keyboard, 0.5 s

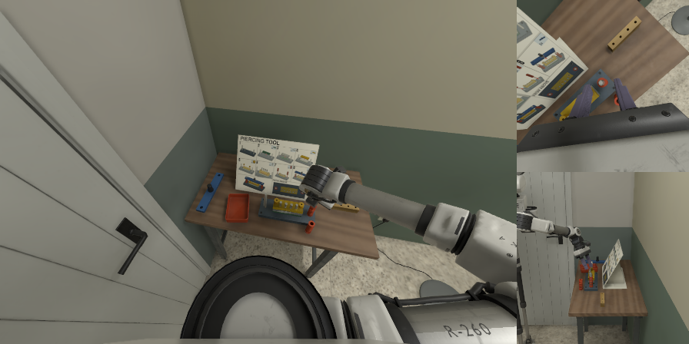R 216 542 346, 31 89 33, 74 0 -68, 40. Base. Head 0 49. Camera 707, 0 75 66, 100 0 0

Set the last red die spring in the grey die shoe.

> a10 f35 s39 k5 q7 j4
